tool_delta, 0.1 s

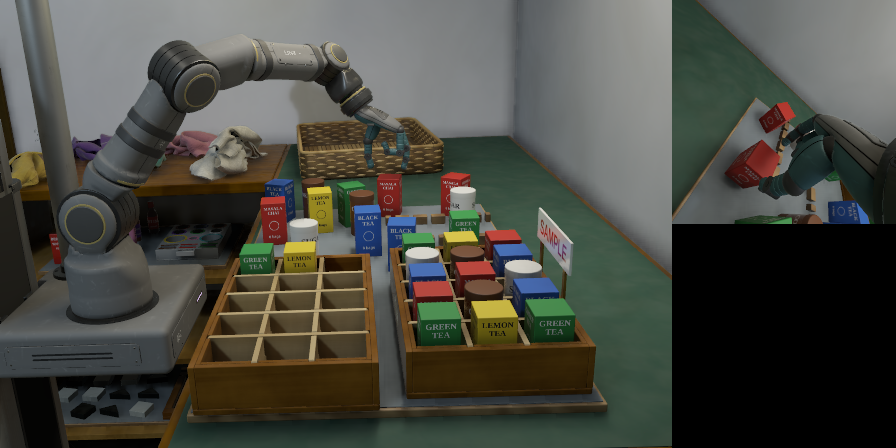R 85 300 1280, 0 100 0, 97 0 -25, 34, tips 13 7 104, 13 71 106, 5 37 62. Base. Camera 415, -1 31 95, 100 4 0

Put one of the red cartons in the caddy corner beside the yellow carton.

R506502503500500497499t500500500i500499500m500500500 B500500500
